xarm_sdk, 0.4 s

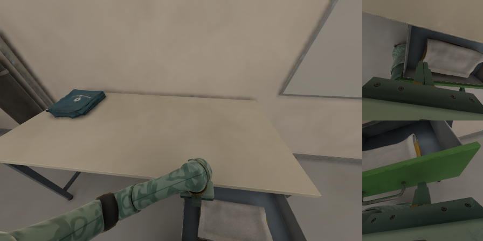R 136 -348 727, 78 0 -63, 0 -100 0, 0. L 314 -33 853, -1 -10 -99, 0 -99 10, 0. Base. Head 7 40. Camera 144 10 1401, 76 9 -64, 12 -99 0
right.set_servo_cartesian([136.5, -348.3, 727.2, -179.8, -50.9, -0.3])
right.set_gripper_position(0)
left.set_servo_cartesian([314.2, -32.7, 852.8, 174.2, 0.5, 0.2])
left.set_gripper_position(0)
base.move(0.0, 0.0, 0.0)
head.move(7.0, 40.0)

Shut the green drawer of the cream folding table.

right.set_servo_cartesian([142.1, -347.4, 726.6, -179.7, -50.9, -0.3])
left.set_servo_cartesian([316.0, -28.8, 854.0, 174.2, 0.5, 0.2])
left.set_gripper_position(38)
head.move(7.1, 40.0)
